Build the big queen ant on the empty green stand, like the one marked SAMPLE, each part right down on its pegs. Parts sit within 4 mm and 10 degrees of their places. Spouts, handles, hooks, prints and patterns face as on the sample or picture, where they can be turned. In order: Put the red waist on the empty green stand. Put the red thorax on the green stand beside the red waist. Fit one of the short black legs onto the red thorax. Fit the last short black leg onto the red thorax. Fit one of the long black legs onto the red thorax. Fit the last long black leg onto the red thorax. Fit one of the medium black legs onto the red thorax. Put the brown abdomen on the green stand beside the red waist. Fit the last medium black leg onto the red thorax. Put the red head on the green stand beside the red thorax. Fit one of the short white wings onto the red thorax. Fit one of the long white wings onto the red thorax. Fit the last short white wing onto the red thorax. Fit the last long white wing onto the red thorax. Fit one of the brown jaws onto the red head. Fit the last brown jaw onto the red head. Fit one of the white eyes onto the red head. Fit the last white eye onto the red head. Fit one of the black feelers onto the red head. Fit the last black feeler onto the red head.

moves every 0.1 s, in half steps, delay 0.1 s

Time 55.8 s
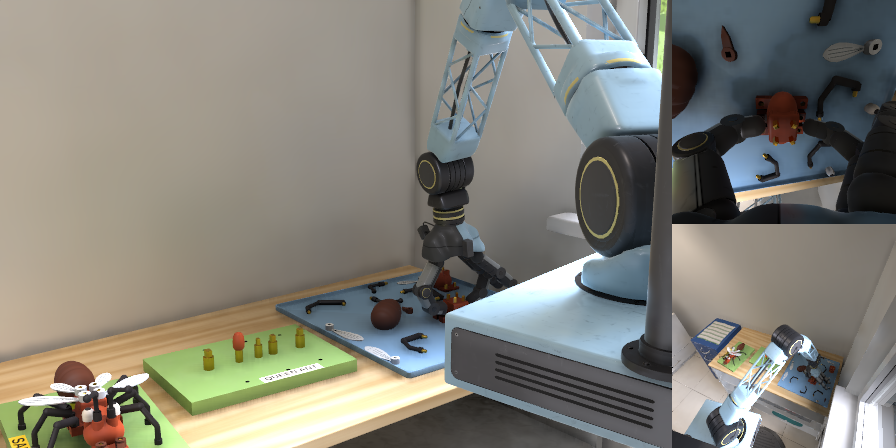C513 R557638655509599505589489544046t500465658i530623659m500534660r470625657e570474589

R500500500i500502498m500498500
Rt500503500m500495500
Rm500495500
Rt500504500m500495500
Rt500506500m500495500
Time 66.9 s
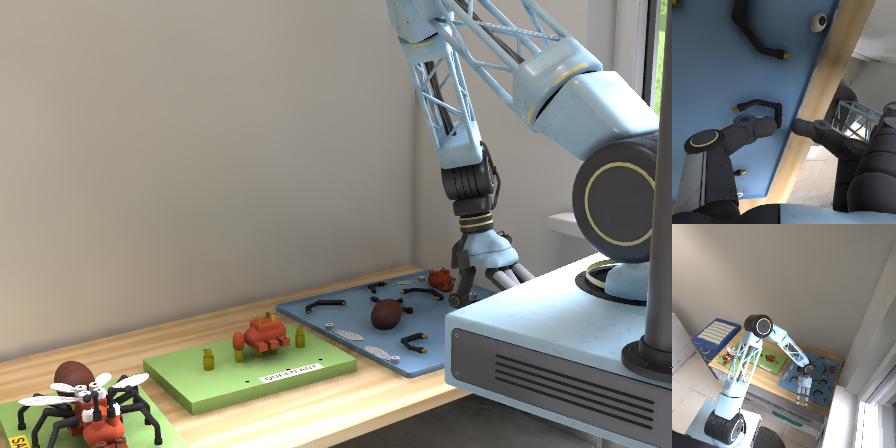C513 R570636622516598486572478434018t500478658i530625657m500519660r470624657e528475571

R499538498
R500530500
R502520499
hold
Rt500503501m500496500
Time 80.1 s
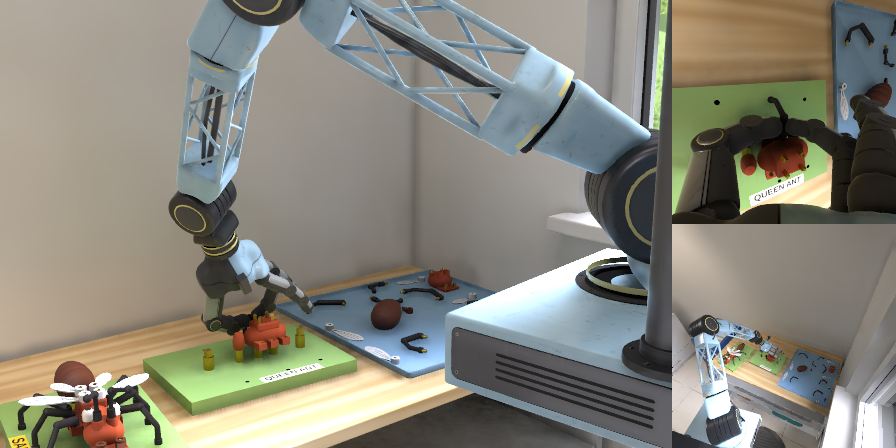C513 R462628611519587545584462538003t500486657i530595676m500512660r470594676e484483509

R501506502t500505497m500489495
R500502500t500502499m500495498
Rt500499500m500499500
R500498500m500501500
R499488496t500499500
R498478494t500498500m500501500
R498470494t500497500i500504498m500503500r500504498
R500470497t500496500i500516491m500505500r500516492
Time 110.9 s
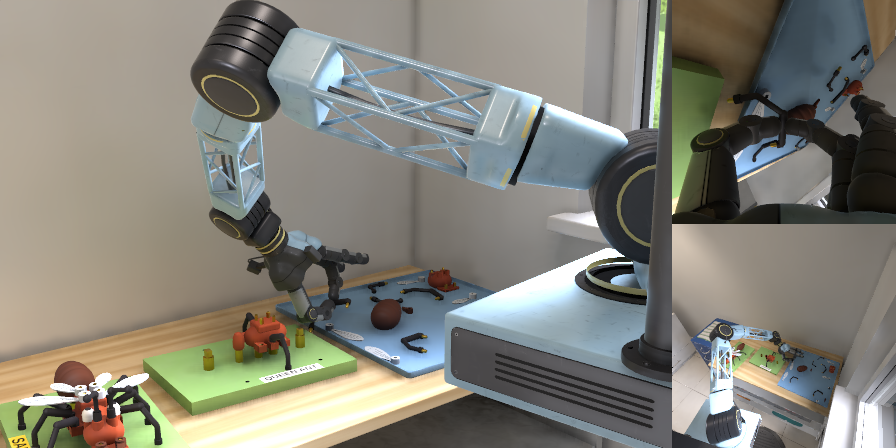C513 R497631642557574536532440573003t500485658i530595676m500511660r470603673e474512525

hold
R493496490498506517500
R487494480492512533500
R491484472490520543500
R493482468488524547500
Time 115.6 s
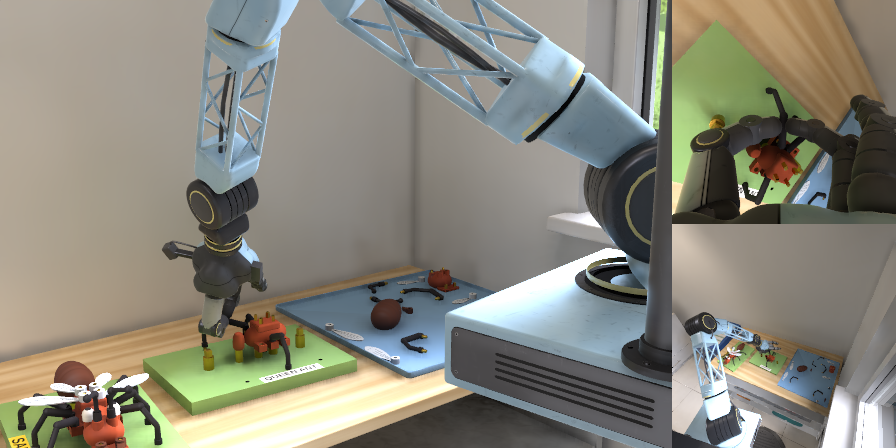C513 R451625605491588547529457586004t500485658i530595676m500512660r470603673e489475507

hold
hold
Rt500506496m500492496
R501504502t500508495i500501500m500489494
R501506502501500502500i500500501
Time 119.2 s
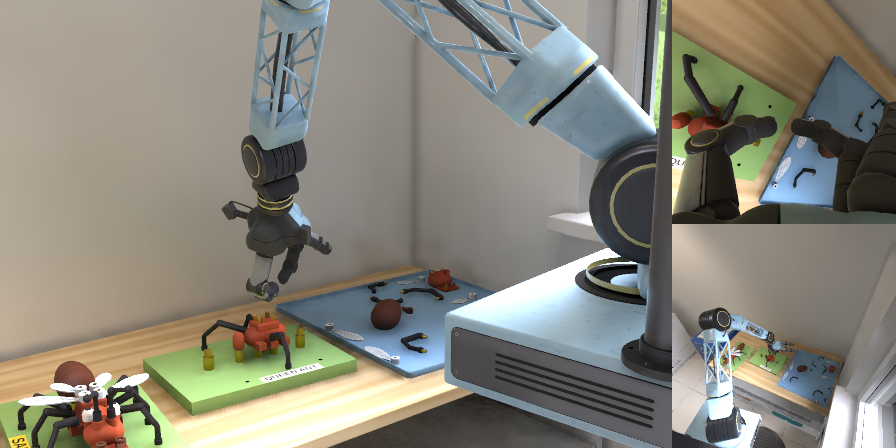C513 R475616626497592538550468581016t500479657i530625657m500519660r470624657e503465525

R602522593487530500500
R599522593487530500500
R598522594489528498500
R602522596489528498500
R601522595490530497500
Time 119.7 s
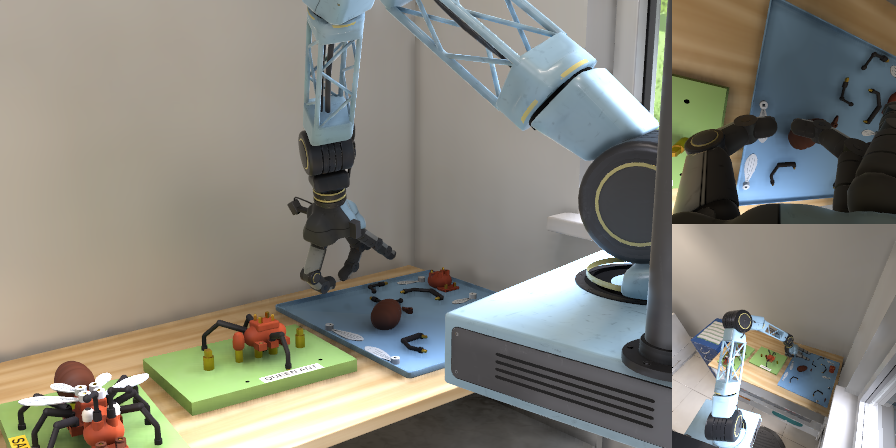C513 R502622649506596527569477568016t500479657i530625657m500519660r470624657e511471550

R601522592490530497500
R601522592492530496500
R601522595492530496500
R598522594494530495500
R597522590494528495500
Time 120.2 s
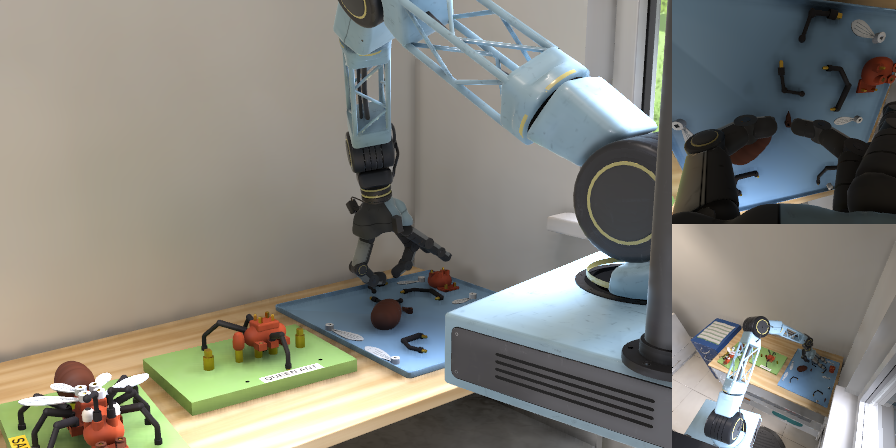C513 R528628673514598516585480549016t500479657i530625657m500519660r470624657e517485571

R593522585495526494500
R578522571496522495500
R559520556498516497500
R539518536499510498500
R530516523
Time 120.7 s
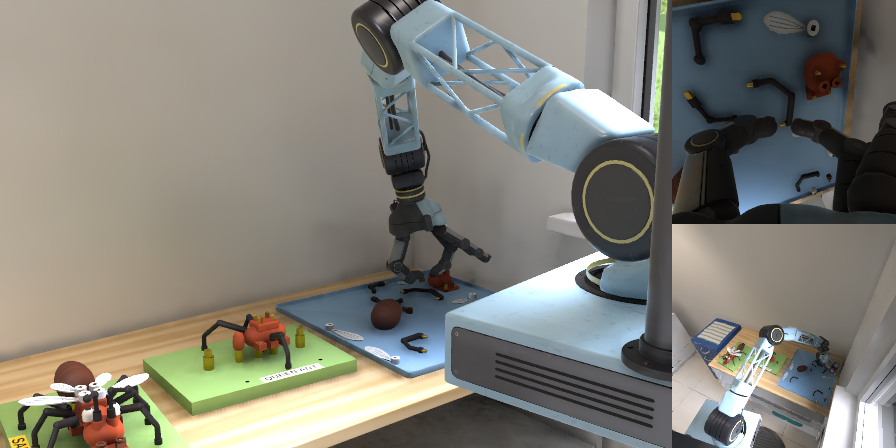C513 R548634691520598507592478533016t500479657i530625657m500519660r470624657e525503588

R518514514502502499500
R513510510
R505506506
hold
hold
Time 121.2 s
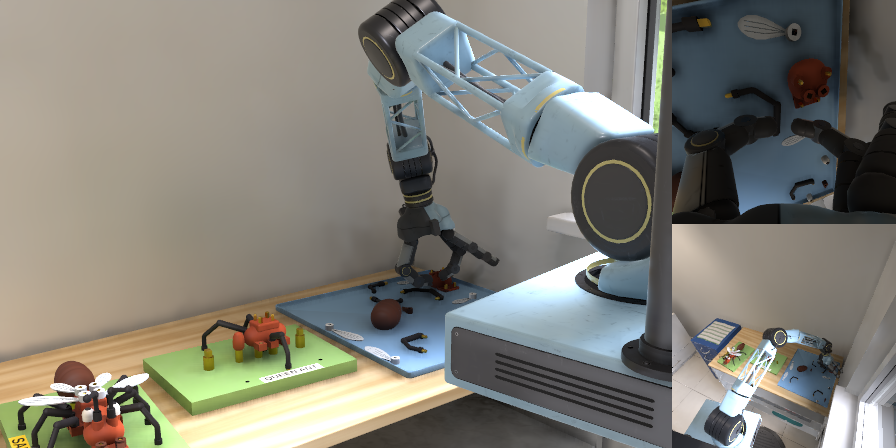C513 R552637694521597507592478531016t500479657i530625657m500519660r470624657e528507591

hold
hold
R499514498
R499528498
R499536498
R499530498
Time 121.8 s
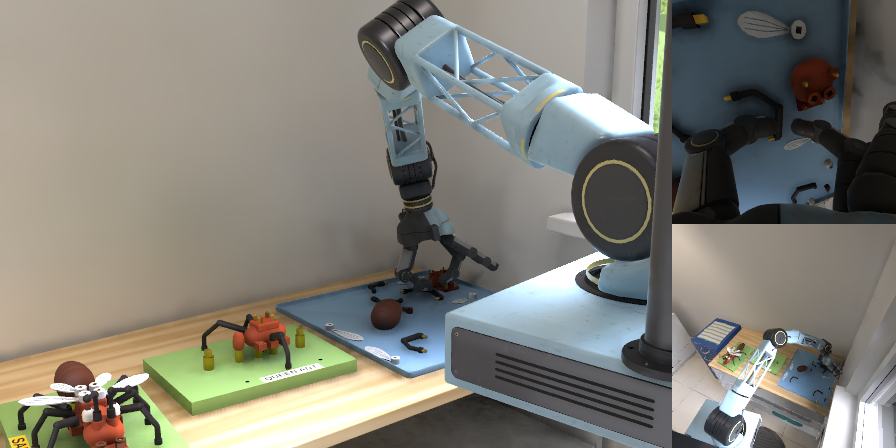C513 R552640694521597507592478531016t500479657i530625657m500519660r470624657e528509592

R499518498
R500508500
Rt500503501m500497500
R502506499502500499500t500504501m500495500
Rt500504501
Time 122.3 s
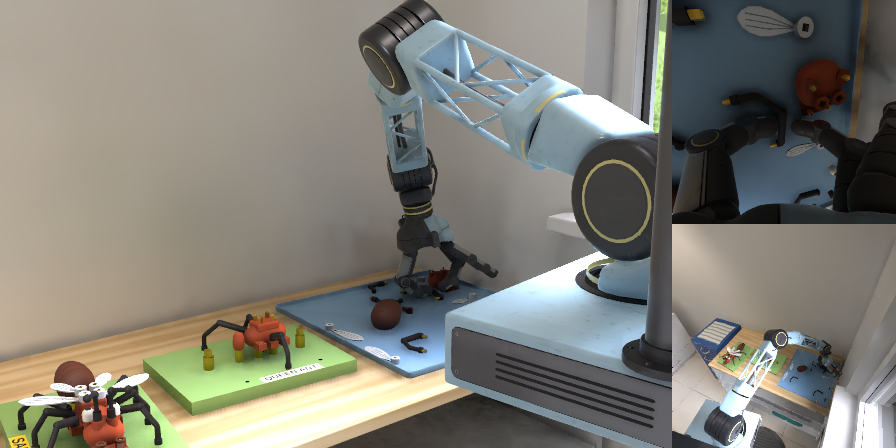C513 R551643693520598507592478531014t500481657i530625657m500518660r470624657e528511593

R503506500t500504501m500495500
Rt500504500m500495500
Rm500495500
Rt500504500m500495500
Rt500500499i500499501m500498498
Rt500501498i500493506m500497497r500496504
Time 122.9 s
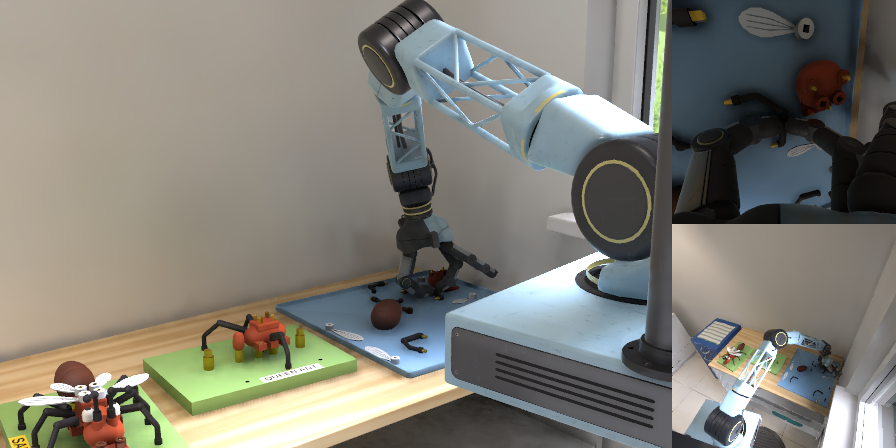C513 R551643693520598508592478531003t500485658i530625657m500512661r470624657e528511593

Rr500493506
Rt500503499i500492506m500496498r500492507
Ri500492506r500494505
Ri500492506r500497502
Ri500492505r500498502
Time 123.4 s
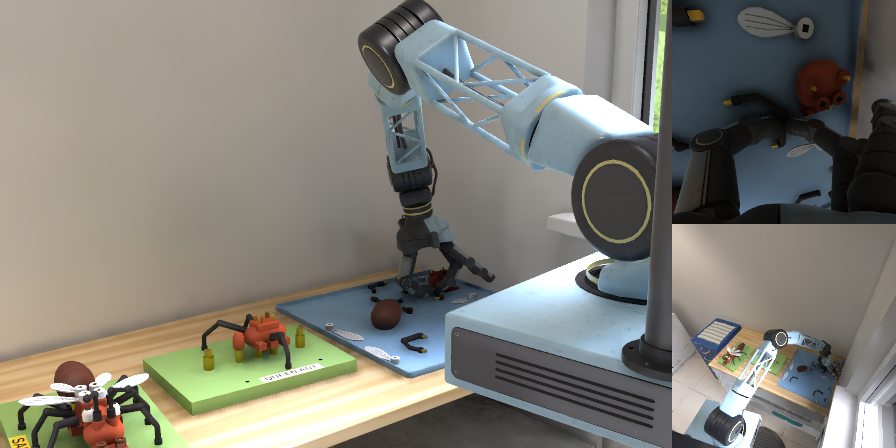C513 R551643693521598508592478531004t500485657i530614665m500512660r470616665e528511593

Ri500493505
R500490497t500504498i500494504m500493497r500496503
R496464495500500500500i500492505r500494504
R481444484502496499500i500494503
R464444465502492493500i500495502m500493496r500496503
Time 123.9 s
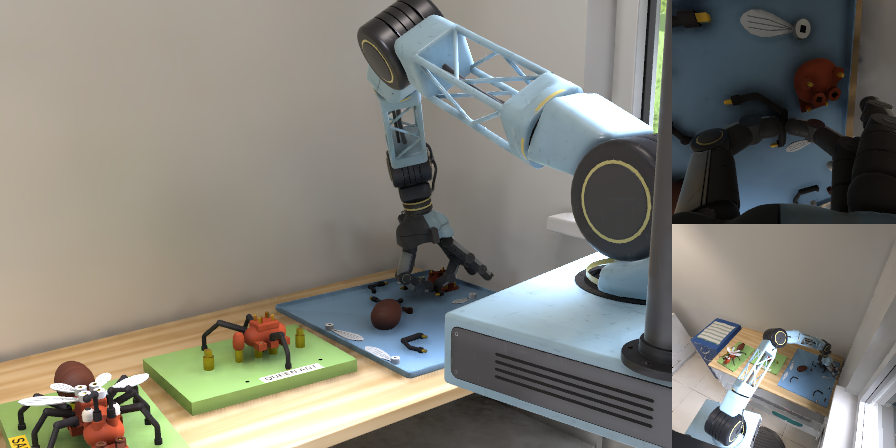C513 R551639693520598508592478531004t500485658i530604672m500512660r470610669e528509592

R445458439504482485500i500496502r500495503e447446435
R429470418506474478500i500495502e444436422
R421474404507466472500i500495502r500499500e447434415
R416480398504464469500i500496502r500498501e445444414
R415484396502464466500r500497501e447456415
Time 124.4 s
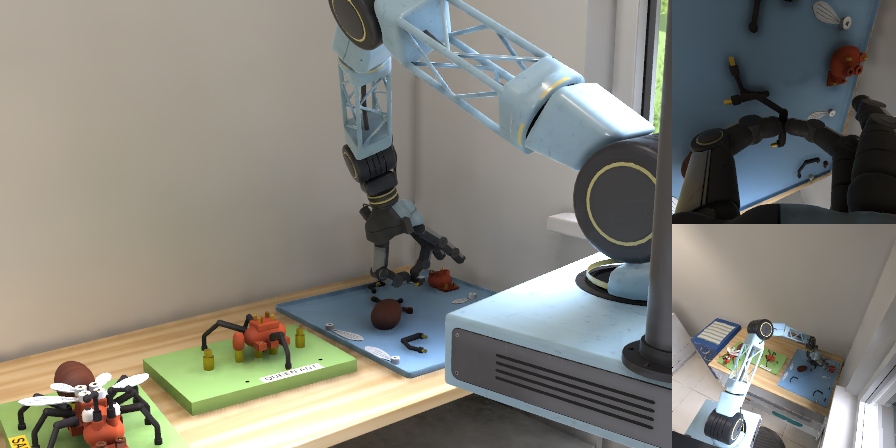C513 R535629675533593518579463548004t500485658i530596675m500511660r470605672e517493576

R416484398501464464500r500495502e449466418
R417484399501466464500e455474426
R419484401501468464500r500495502e450488423
R422486406499472466500r500494503
R427492412498474467500
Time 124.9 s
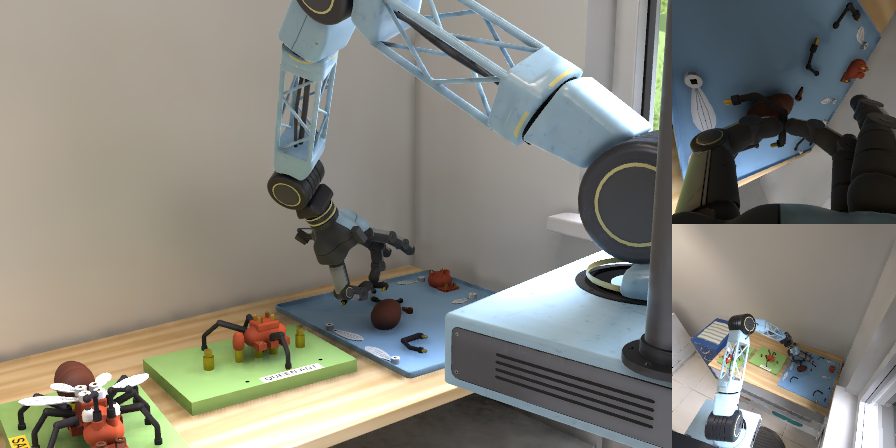C513 R514625650551580532547443567004t500485658i530595676m500511660r470598674e504484555

R438500427496478471500
R455516446496484478500
R473524468498492484500
R487528482
R495524494
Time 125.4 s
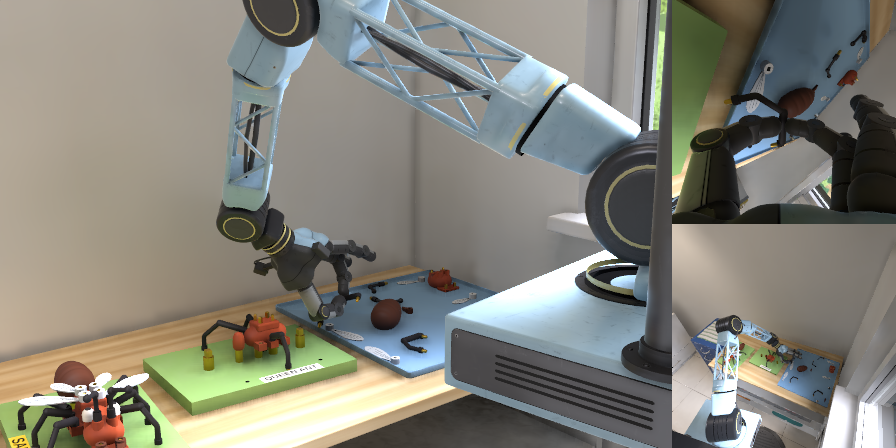C513 R502627635561569539524437574004t500485658i530595676m500511660r470594677e490491539

R500518500
R500512500
R500506500
R500500500500498500500
hold
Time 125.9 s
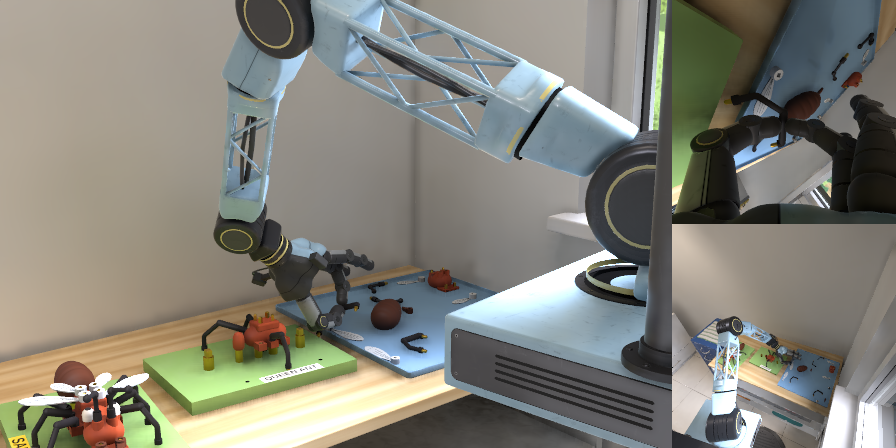C513 R502631635561569538524437574004t500485658i530595676m500511660r470594677e488494539

R500500500
hold
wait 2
R494496489498506511500
R489494478496512525500
R492486473495518536500
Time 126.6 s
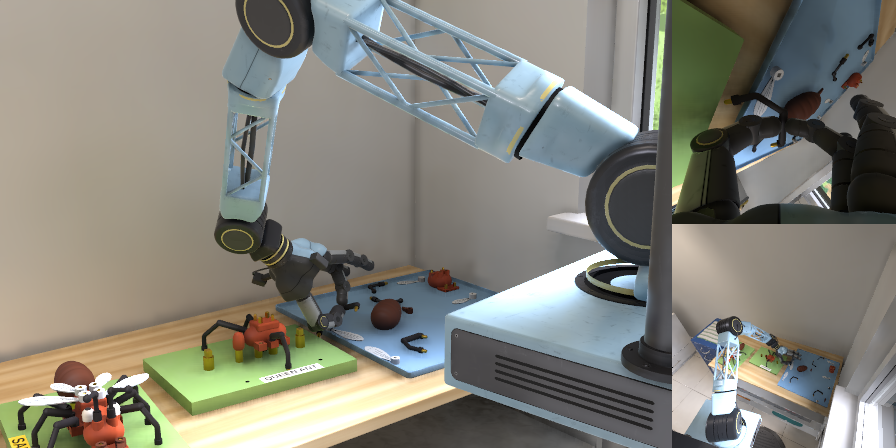C513 R501631634560571538526438574004t500485658i530595676m500511660r470594677e489493539

R498484471492524543500
R500484473489526546500e585416544
R498486471485524546500e597422553
R495490474482522546500e602432559
R494494475481522544500e600444557
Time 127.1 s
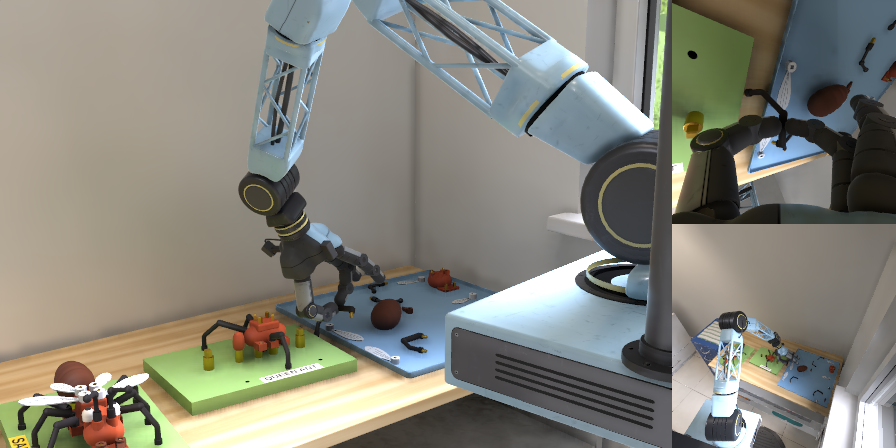C513 R499628627537590523559458569004t500485658i530595676m500511660r470594677e506475546

R493494480480520540500e594458559
R492496483481516534500
R496498491487508522500
R499500496
hold
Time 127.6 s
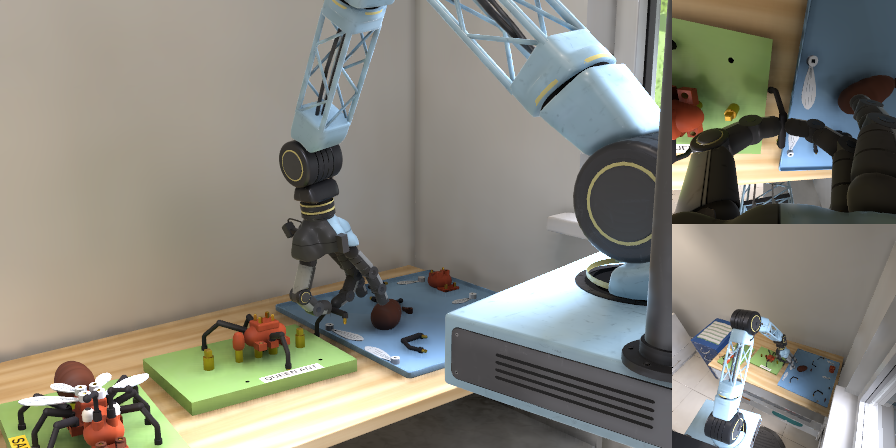C513 R497626622510599507577488563004t500485658i530595676m500511660r470594677e526465558

hold
R509482506
R516458508
R514422505500496500500
R503400498500488503500
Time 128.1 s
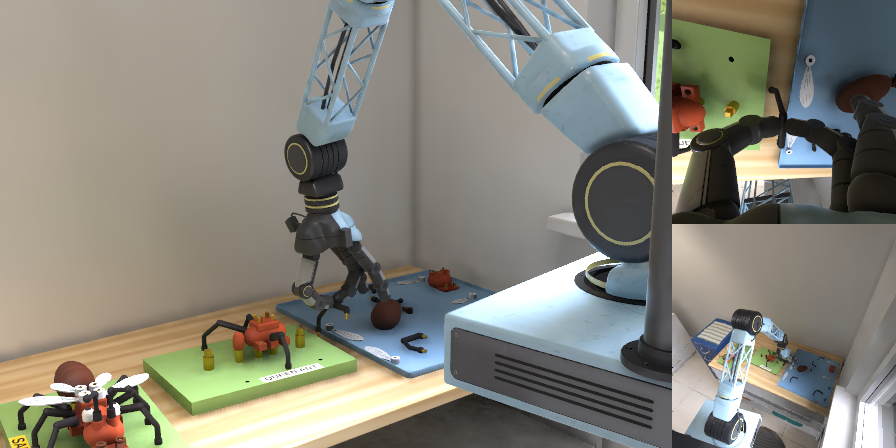C513 R498623622509599506577489563004t500484658i530595676m500511660r470594677e529462558

R483406480496466508500
R471430464493444510500
R464458455492428513500t500505497m500494498
R460474450495424516500
R460486450498422517500
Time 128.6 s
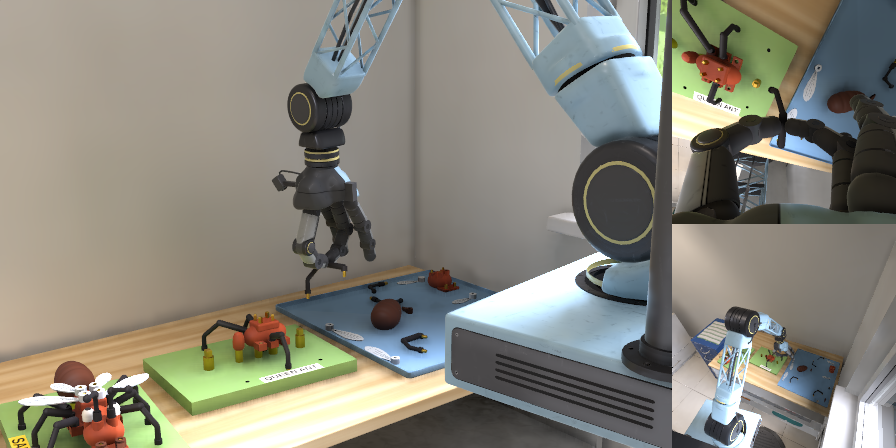C513 R494603616500600505551496586004t500485658i530595676m500511660r470594677e543450551

R460494450499422518500e558492524
R458498451503422520500e557498530
R461500452506424521500e556500531
R460500450508424521500
R460502450510426523500
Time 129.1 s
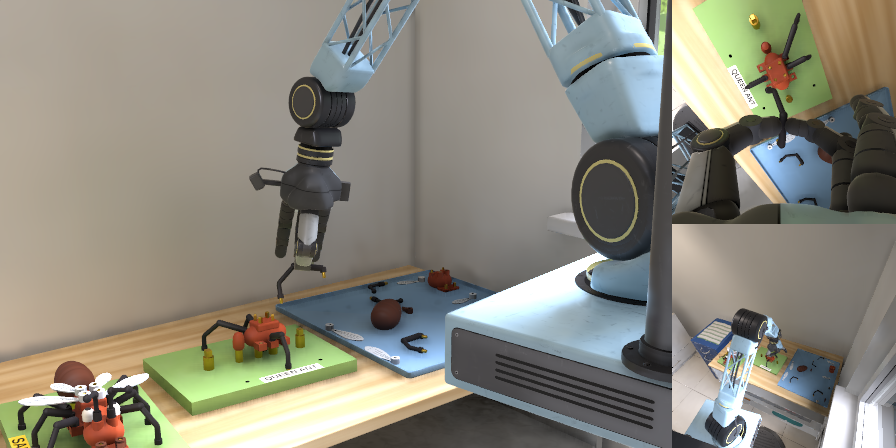C513 R483601604483598501485496599004t500485658i530595676m500511661r470594677e557447555

R461504452512426523500
R461506452515426524500
R460516450518426524500
R458526451521428524500
R464546455521434524500
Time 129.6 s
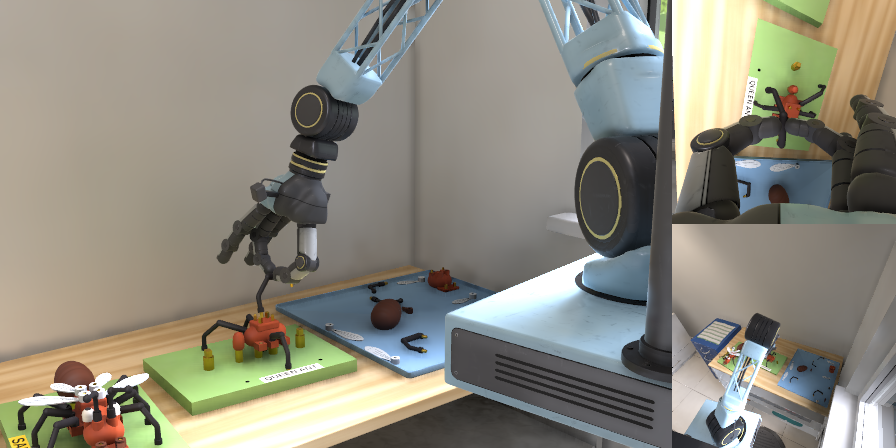C513 R472602591466594497430476567004t500485658i530595676m500511661r470594677e568451565

R467560460520444520500
R478568471514464515500
R489562486506482508500
R498550494
R502536499500498500500
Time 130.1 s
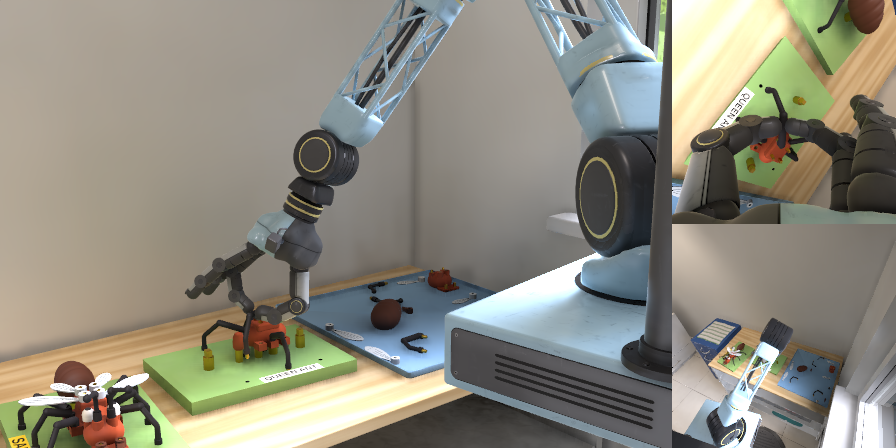C513 R465616583454589493414458529004t500485658i530595676m500511661r470594677e567463578

R500524500
R500516500
R500510500
hold
hold
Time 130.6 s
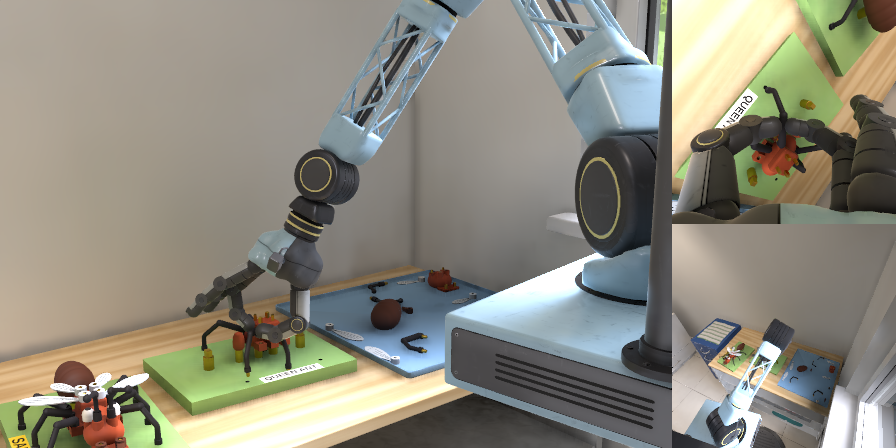C513 R465622583454589493414458528004t500485658i530595676m500511661r470594677e564467581

hold
hold
R502502499499500506500
R503504498499498508500
R504508499499498508500
R502508499
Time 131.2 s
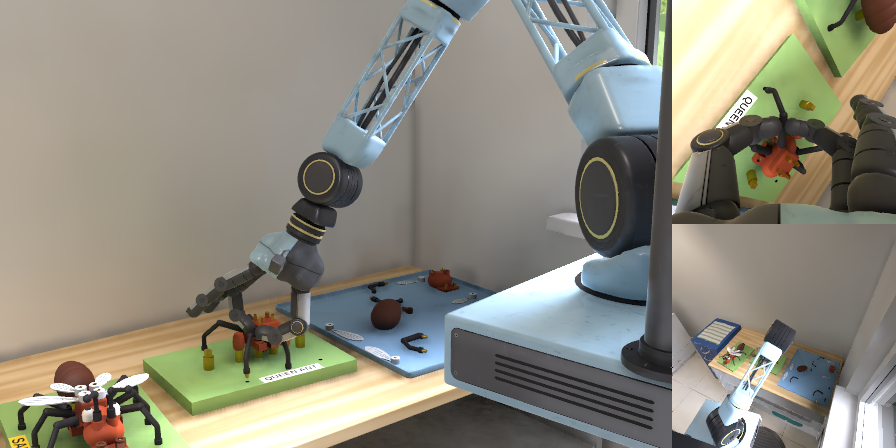C513 R465622582452587492415456528004t500485658i530595676m500511661r470594677e566468583

R499510498
R500508500
R500506500
R500504500
hold
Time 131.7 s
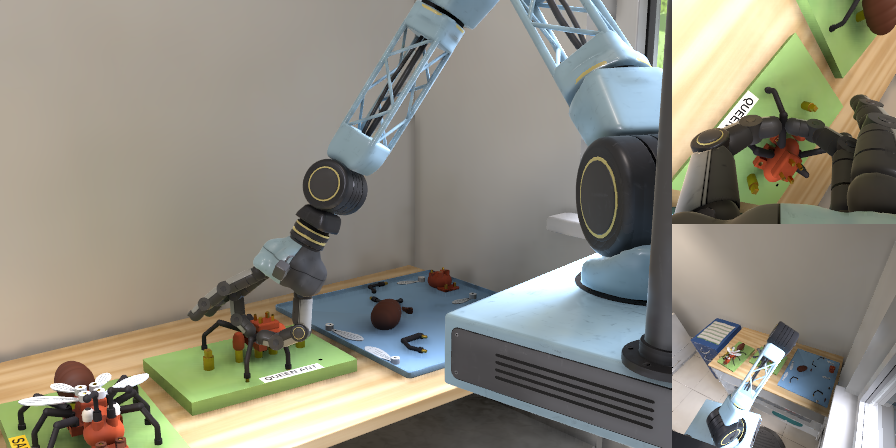C513 R465624582450586492416454528004t500485658i530595676m500512661r470594677e567470585

hold
hold
R500502500t500507496i500501499m500490494r500502499
R498504501497500500500t500508495m500488493r500501499
R498508501i500500499m500487493
R500512503496500498500i500499500
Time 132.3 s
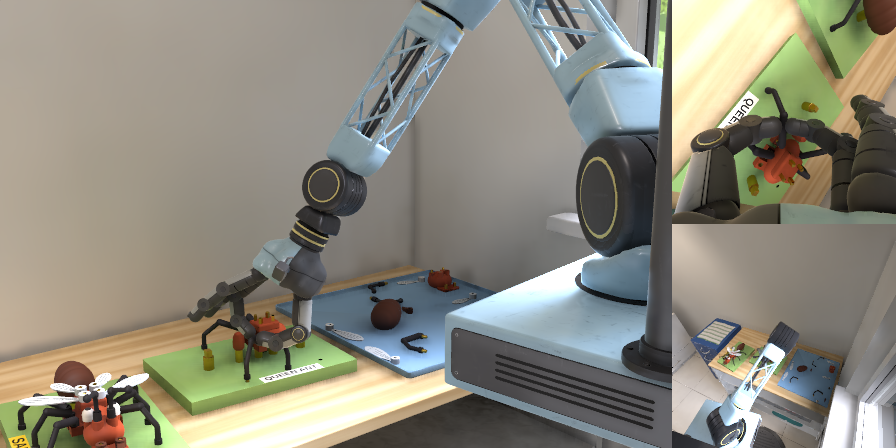C513 R465625582450586491416454528003t500485658i530595676m500512661r470595676e567471586

R500514500497500500500
R500514500t500508495
R501514502
hold
R500510500
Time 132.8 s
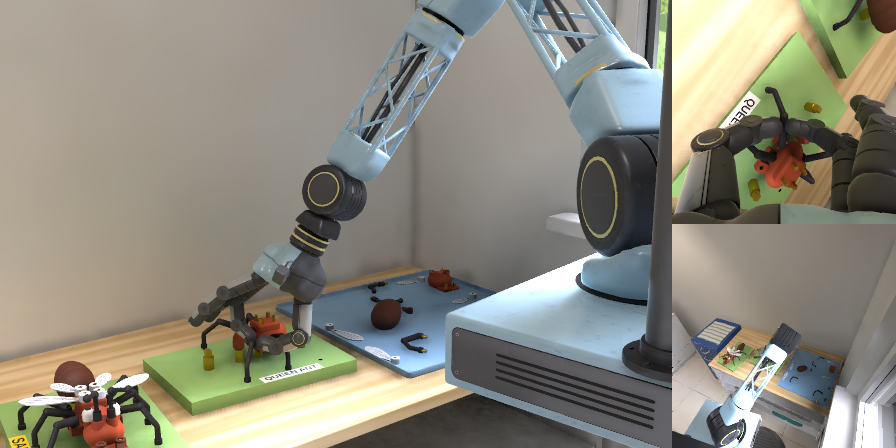C513 R465627583450586490416455529003t500486657i530595676m500512660r470595676e567474588

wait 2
R500504500t500505498m500491496
R500502500t500501499m500498499
R500500500t500499500m500501500
R500496500
R503486500t500499500m500501500
R508476501t500498500m500501500
R510470503t500495500i500502499m500504500r500502499
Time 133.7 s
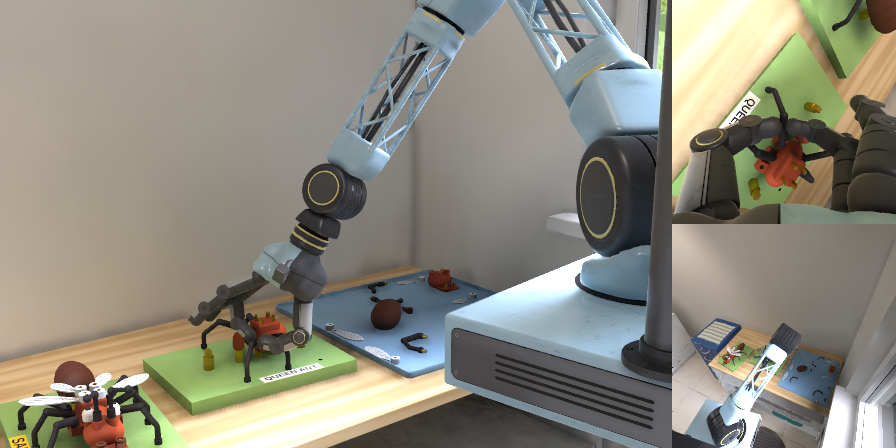C513 R465626583451586490415455529005t500485657i530594676m500513660r470595676e568473587

R506472501t500496500i500513494m500505500r500513493
R500484500i500520489r500520489
R500494500t500499501r500520488
Rt500499501i500515489r500517488
Ri500512491r500511492
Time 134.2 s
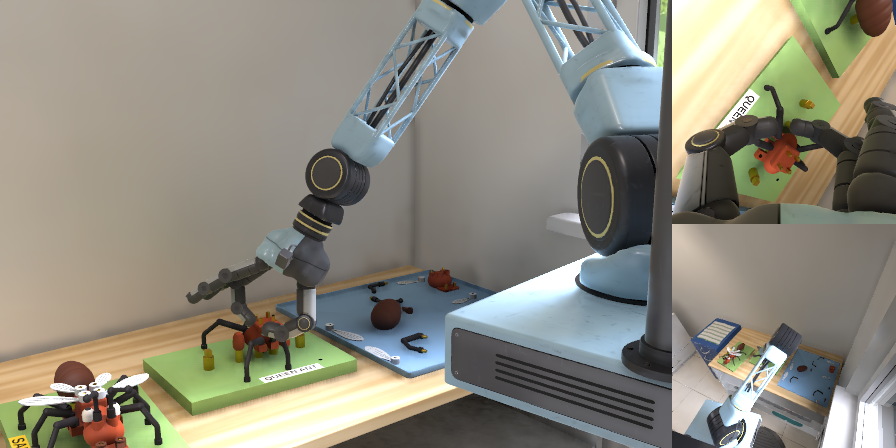C513 R467621583451586490415455529014t500481657i530611667m500518660r470613666e572470585

R501498502t500498500m500501500r500507494
R510484507499502498500i500506496r500504497
R526472515499506496500t500499500
R558478534497512492500
R587494553496518488500
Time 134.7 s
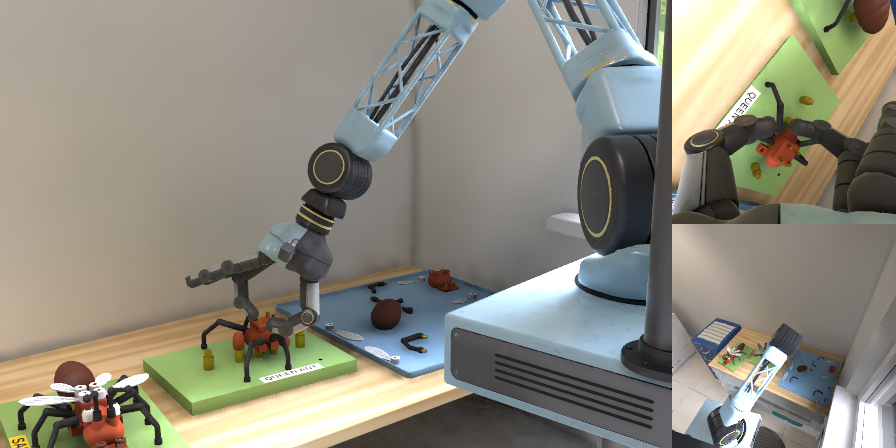C513 R469618584452587491415456530017t500479658i530624657m500519660r470625657e575467584

R609508569494522485500
R614514569494522485500e560492497
R614518569494524485500e553494498
R614518572495524484500e542492493
R613516571497524482500e534490489
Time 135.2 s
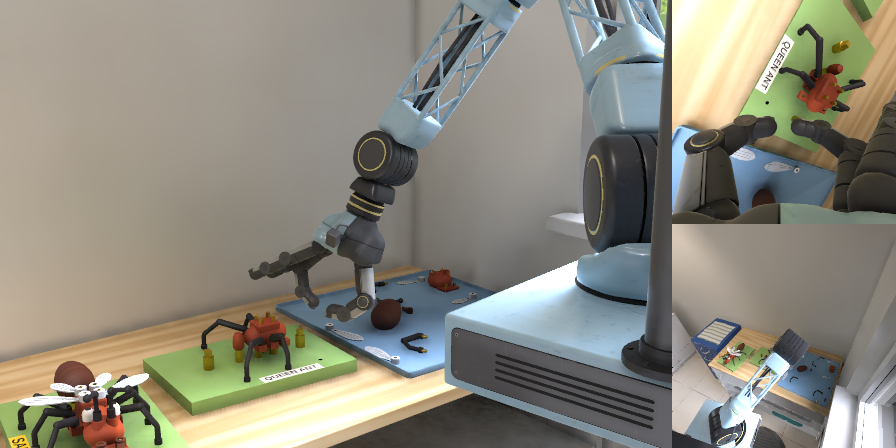C513 R495619600460592494418468548017t500479658i530624657m500519660r470625657e589464582

R613516571498524484500
R614516569498526484500
R614518569498526484500
R613518571500526483500
R614518572501526484500
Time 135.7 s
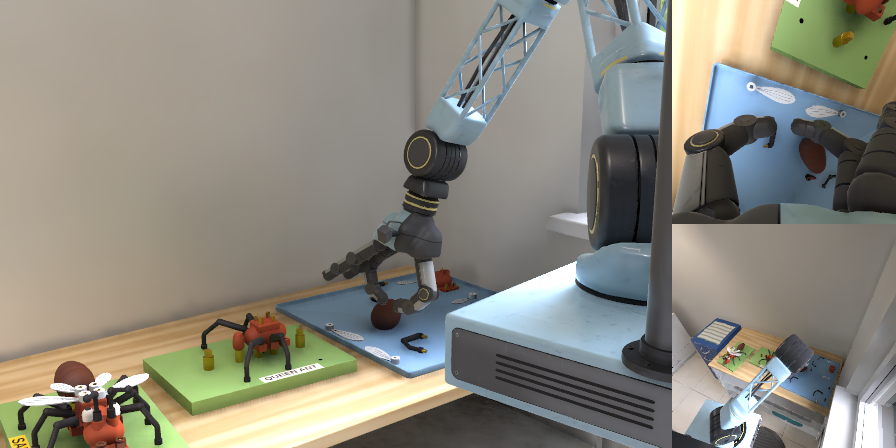C513 R525624618472596499428480566017t500479658i530624657m500519660r470625657e599463580

R614516569501526484500
R614516569501526484500
R613516571502526486500
R611518572504526485500
R607518567505524486500e507514512
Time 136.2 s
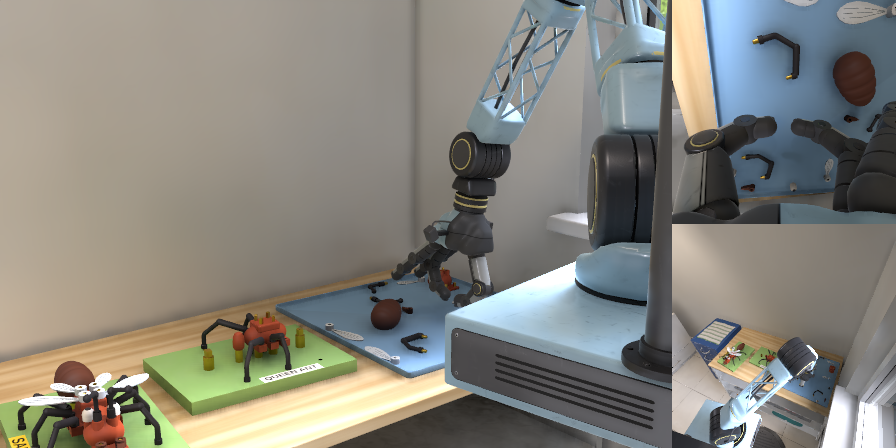C513 R555628636484599503443488581017t500479658i530624657m500519660r470625657e603464581

R597516560503522488500
R580516550503518490500
R559516538504514492500
R538516524502508493500
R524516515502506496500
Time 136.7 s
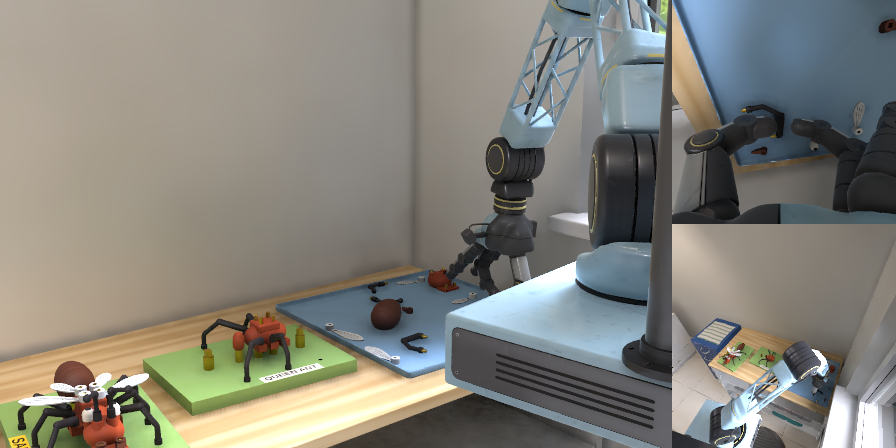C513 R578633650494600507458491590017t500479658i530624657m500519660r470625657e605468584

R510516507
R502514503
hold
hold
R499500498
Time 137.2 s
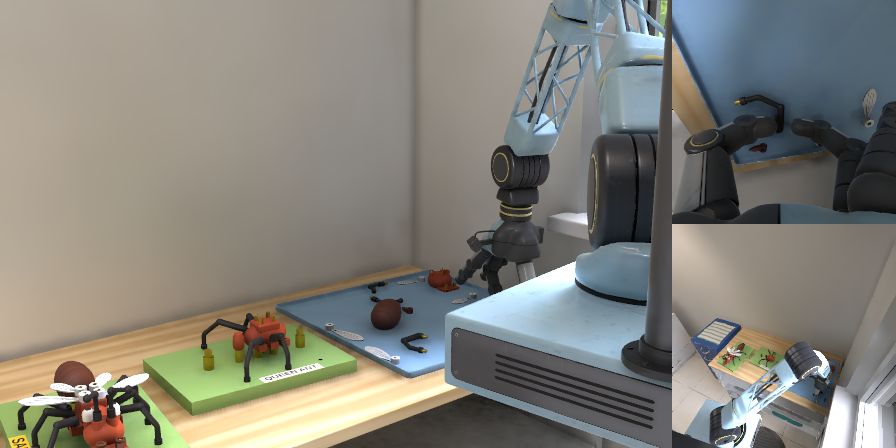C513 R581636652496600508460491591017t500479658i530624657m500519660r470625657e605470586

hold
hold
hold
R500516500
R500530500
R500538500
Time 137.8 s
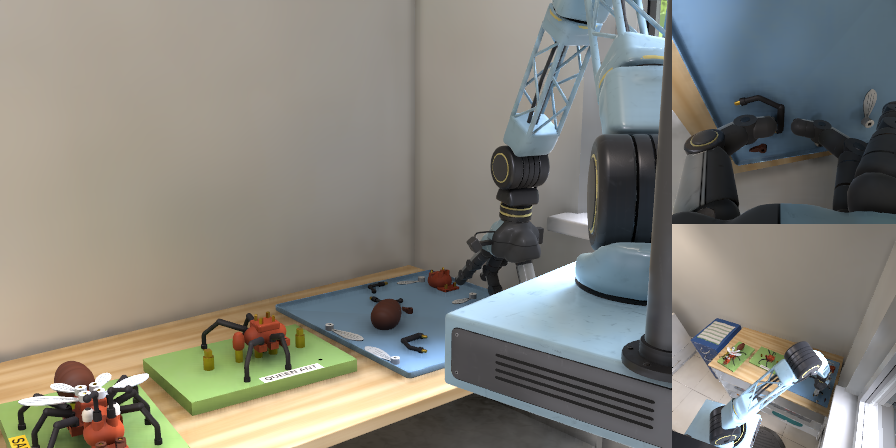C513 R581637652496600508460491591017t500479658i530624657m500519660r470625657e604471587

R500530500502498499500
R500518497
hold
R500502500
Rt500501501m500499500
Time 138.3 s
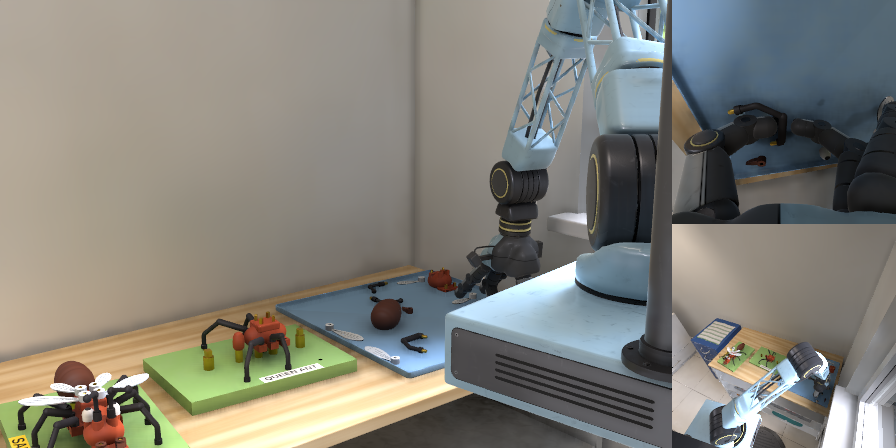C513 R581643652496600508459491591016t500479657i530624657m500519660r470625657e603475590

Rt500504501m500495500
hold
Rt500504501m500495500
Rt500503501m500495500
Rt500503501m500495501
Rt500498500m500499499
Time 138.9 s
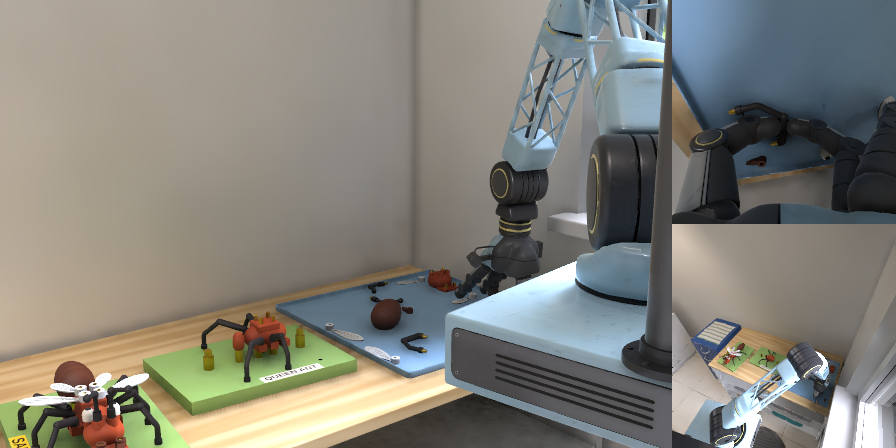C513 R582643651496600508459491591006t500484657i530624657m500513660r470625657e603475590

Rt500500499i500498502m500497497r500498501
Ri500495504m500496497r500495504
Rt500502499i500493506r500493506
Ri500494505r500492506
Ri500493506r500492506
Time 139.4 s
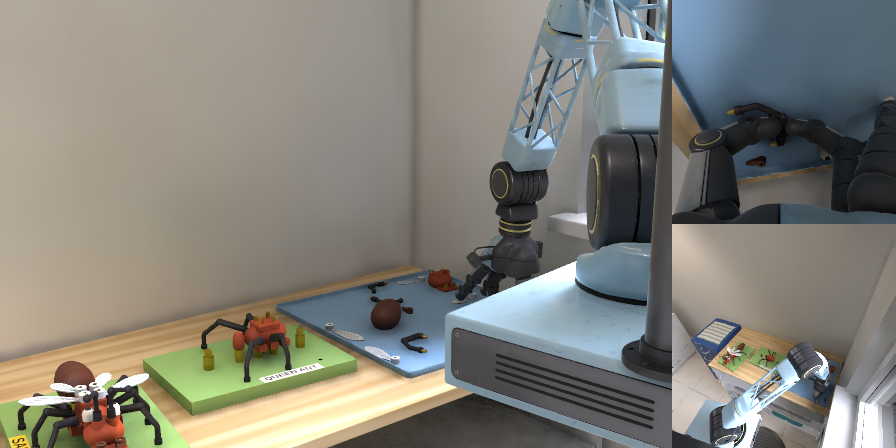C513 R581643652496600508459491591005t500484657i530620661m500512659r470620660e603475590

Rr500493505
R500496500i500497502r500493505
R500476500i500500499r500494504
R497452500500502500500i500501499
R484446495502508496500t500503499i500496502m500496498r500497502
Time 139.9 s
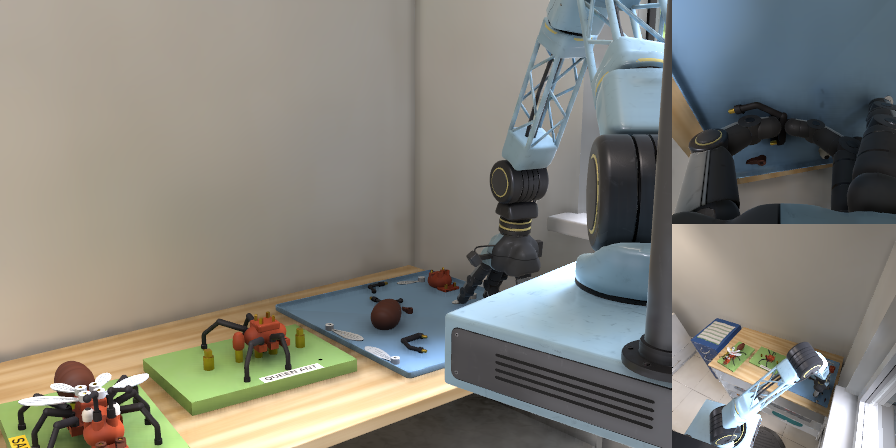C513 R581642652496600508459491591004t500484657i530613666m500511659r470609669e603474589

R466456485502516493500i500492505m500495498r500495502
R444474479506522491500t500504499r500494503e415468476
R438484477509526488500t500504498i500492505m500494497r500493504e402476479
R433490477510530487500i500492505m500494497r500493504e393482480
R430492477510530487500t500504498i500492505r500494503e389488478
